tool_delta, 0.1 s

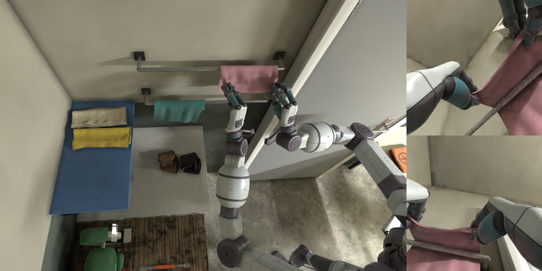R 353 746 649, -46 -31 83, 16 -95 -27, 0, tips 21 48 154, 30 65 155, 5 61 154. L 160 748 634, -41 -29 86, -13 96 26, 0, tips 21 -46 154, 31 -64 155, 5 -59 154. Base. Camera 2227, 7 87 48, 100 -8 0

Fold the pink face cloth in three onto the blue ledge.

R505531497508500500500t503530488i498479491m502491496 L496470496491500500501t503468487i498522490m502508495 B500500500
